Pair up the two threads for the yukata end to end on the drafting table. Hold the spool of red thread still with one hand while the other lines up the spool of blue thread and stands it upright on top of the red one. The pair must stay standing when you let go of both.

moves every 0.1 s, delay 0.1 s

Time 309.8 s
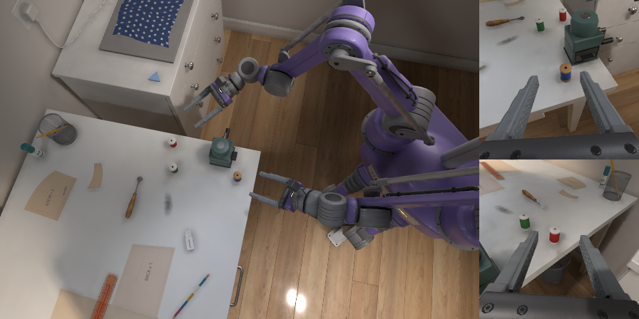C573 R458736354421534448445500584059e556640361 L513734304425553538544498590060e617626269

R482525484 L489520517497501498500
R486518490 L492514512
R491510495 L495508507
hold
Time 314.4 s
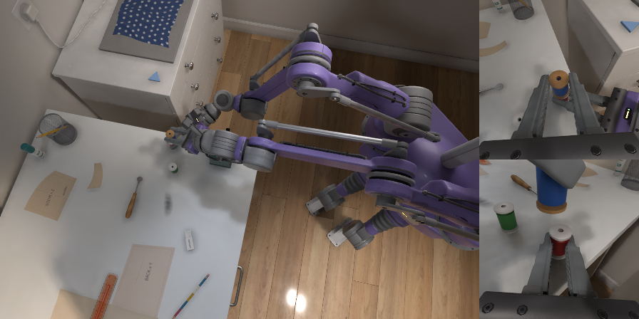C573 R441754341421534449445500584016e544658356 L443733343424556534541500591027e587677292

L496508502
hold
hold
hold
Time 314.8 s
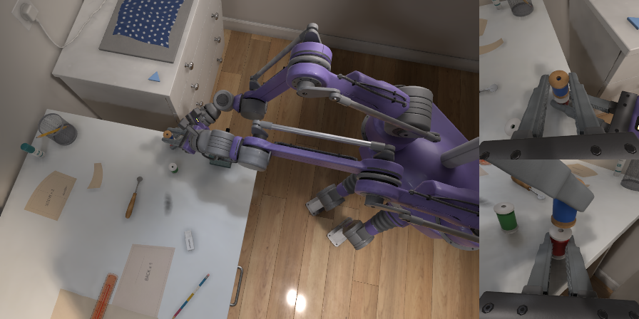C573 R441754341421534449445500584016e544658356 L442736344424556533540500592027e587680293

L501504499
L501507499
L501507499
L500506500
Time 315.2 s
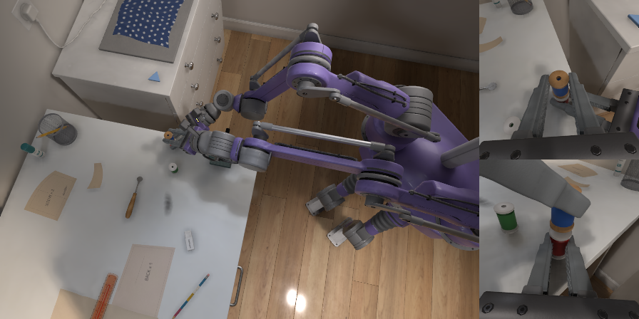C573 R441754341421534449445500584016e544658356 L442738343424556533540500592027e587681293

L500505500
L500503500
hold
L500501500
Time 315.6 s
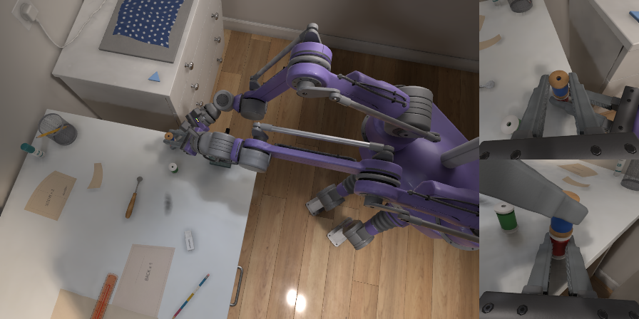C573 R441754341421534449445500584016e544658356 L442739344424556533540500592027e586682293

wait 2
L500501500501500500517
hold
L500501500500500500500
L500500500
